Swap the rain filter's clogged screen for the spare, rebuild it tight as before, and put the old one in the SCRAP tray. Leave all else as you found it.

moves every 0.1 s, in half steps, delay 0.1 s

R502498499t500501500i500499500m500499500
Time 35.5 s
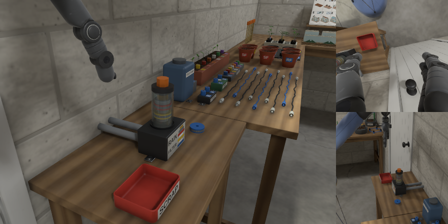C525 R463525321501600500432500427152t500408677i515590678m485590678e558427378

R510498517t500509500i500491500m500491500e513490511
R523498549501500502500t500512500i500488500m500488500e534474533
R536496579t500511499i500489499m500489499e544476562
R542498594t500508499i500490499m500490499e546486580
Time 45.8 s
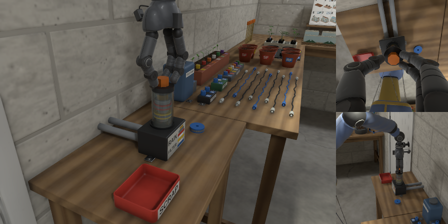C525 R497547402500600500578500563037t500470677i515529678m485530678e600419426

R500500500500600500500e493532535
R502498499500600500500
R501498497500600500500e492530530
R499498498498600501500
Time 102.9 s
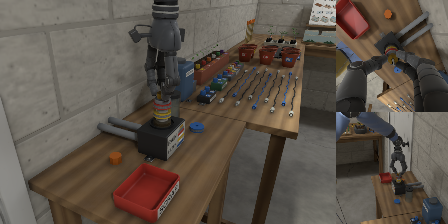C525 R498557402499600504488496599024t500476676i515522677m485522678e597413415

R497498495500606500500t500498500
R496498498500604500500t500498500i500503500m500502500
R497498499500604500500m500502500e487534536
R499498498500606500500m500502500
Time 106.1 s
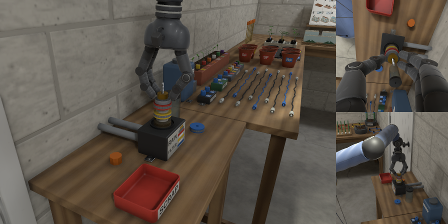C525 R498557402496600502407496536032t500472677i515527678m485526678e595454454

R500498496500496500500t500513500i500487500m500488500e500492496
R500498496500494500500m500488500e502484492
R501496497500488500500t500503499i500497499m500498500
R502498499502474499500t500505497i500498498m500498498
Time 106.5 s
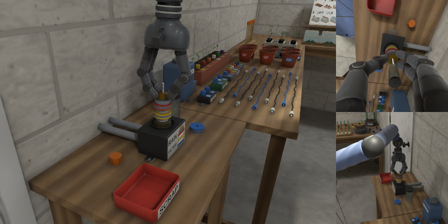C525 R498557402496600501405496532017t500479678i515519679m485519679e596451453

R500498500502444499500t500509495i500495496m500495496
R500496500500416500500i500493497m500494497e510488497
R500496500500406500500t500510497i500492498m500493498
R499494498502404499500e507482491
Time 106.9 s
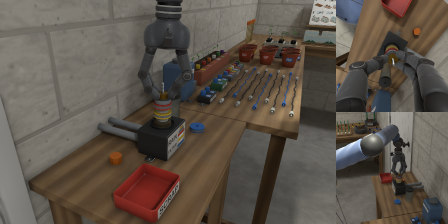C525 R498557403496600499403496477016t500480676i515519678m485519677e597449452

R497496499502404499500t500510497
R497496499500404500500e503480489
R497496499500402500500
R496496498501402502500
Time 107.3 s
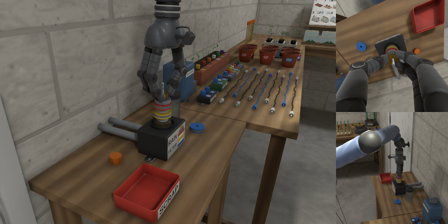C525 R498557403498600497436496424016t500480677i515519678m485519678e598444449

R496496498503404501500e497476479
R498496497502404499500
R497496495502404499500e493472472
R497496495500402500500
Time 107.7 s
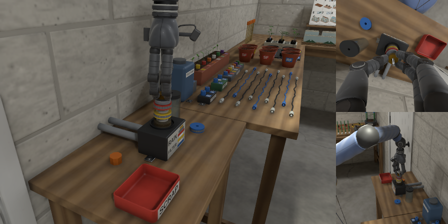C525 R498557403500600496503496400016t500480677i515518678m485519678e597438444

R497496495502402499500e490470468
R497496495502404499500
R499496494503402501500e492468463
R499498494501400502500
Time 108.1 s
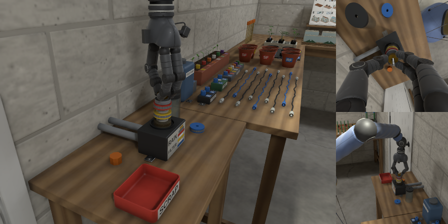C525 R497557403503600497569496427016t500480677i515518678m485519678e595431436

R499496494500398500500e491466458
R499496494502398499500
R500498493502400499500
R500498493502398499500e496470458
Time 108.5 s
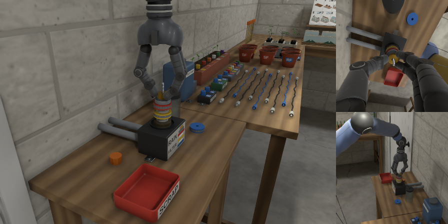C525 R497557403504600500600496495016t500480677i515519678m485519678e594423427

R500498493500396500500
R503496493500394500500e500468458
R503498493500394500500
R504498495503394501500
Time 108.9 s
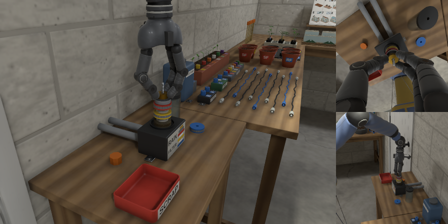C525 R497557402503600503574496567016t500480677i515519678m485519678e594416417

R504496495503394501500e504472460
R504498495502394499500
R503498498500396500500e503478463
R503496498500396500500
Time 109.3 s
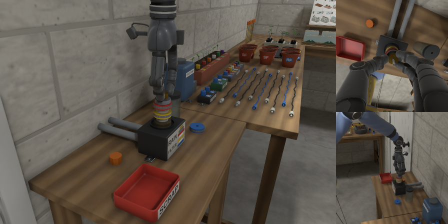C525 R498557402500600505504495600016t500481677i515519678m485519678e595409408

R503496498502394499500
R502498499502404499500
R502496499500444500500
R499496498500480500500
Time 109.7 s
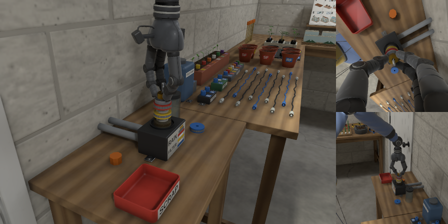C525 R498557402497600504437495578016t500481677i515519678m485519678e597405402

R499498498
hold
R498498497500504500500t500507497i500495498m500495498
R498498497500514500500t500502499i500498499m500498499e498514524
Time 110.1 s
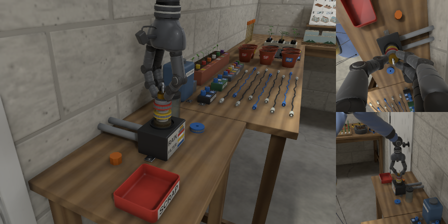C525 R498557402497600503435496575016t500481677i515519678m485519678e597405402

R498498497500530500500t500499500i500501500m500501500e500530558
R498498497500560500500t500498500i500502500m500502500e497546581
R498498497498588501500t500497500i500504500m500503500
R498498497498602501500t500495500i500505500m500504500
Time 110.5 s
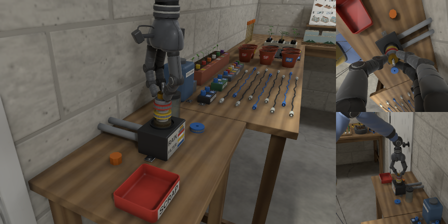C525 R498557402498600504463496593020t500478677i515520678m485521678e597413415

R498498497500606500500t500493500i500507500m500506500
R497498495500606500500i500505500m500504500e482532529
R496498498500606500500t500497500i500502500
R497498499500604500500t500500499
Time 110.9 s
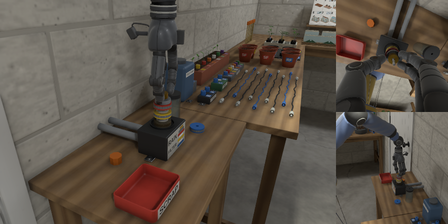C525 R497556402502600504549496587033t500471677i515527679m485527678e595419422

R498498501500602500500
R497498499498602501500t500501500e491536536
R499498498498602501500
R500498500500600500500
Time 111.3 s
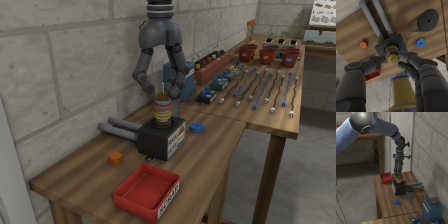C525 R497557402503600501593497537032t500472676i515527678m485527678e594427431

R500500500500600500500e494538536
R500498500500602500500
R500498500500600500500
R501498502498598501500e503536536
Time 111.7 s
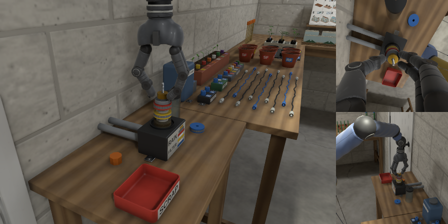C525 R497556403503600499593496463032t500472677i515527678m485527678e594435439

R503500501498596501500e506526526
R503498498500590500500e506516518
R502498496500584500500
R502498496500584500500
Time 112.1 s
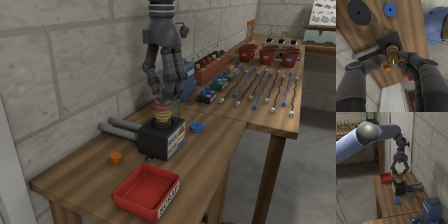C525 R497557403502600497547497412032t500472677i515527678m485527678e596439444

R503498498498590501500e505530527
R503498498498594501500
R503496498498596501500
R502498496500594500500e501528521
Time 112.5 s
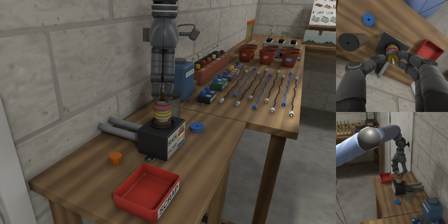C525 R498557403499600496481496402032t500472677i515527678m485527678e597445450

R502500496500594500500
R503498493498592501500e499524514
R503498493498592501500
R501496495500592500500
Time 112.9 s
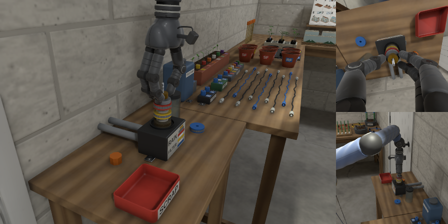C525 R498557403496600498417496445032t500472677i515527678m485527678e597450453

R500498496500594500500e491520508
R501500495498594501500
R500498493498592501500e490518506
R500498493500588500500
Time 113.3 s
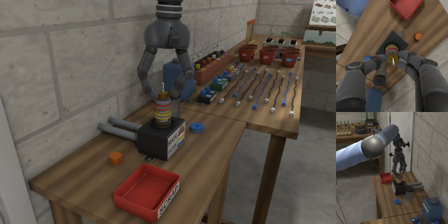C525 R498557403495600500400495503032t500472677i515527678m485527678e596454455

R499498494500558500500
R500498496500522500500
hold
hold
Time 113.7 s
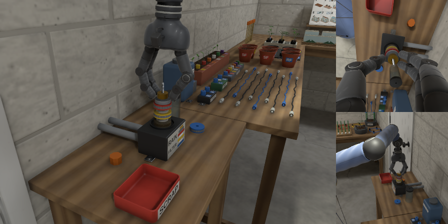C525 R498557402496600502407496537032t500472677i515527678m485527678e594455455

R501498497500498500500t500504500i500496500m500496500e504490495
R499498498500494500500t500512500i500487500m500488500e507480491
R501498497500488500500t500512500m500488500e507476489
R501498497500476500500t500503499i500497499m500498499e504494500
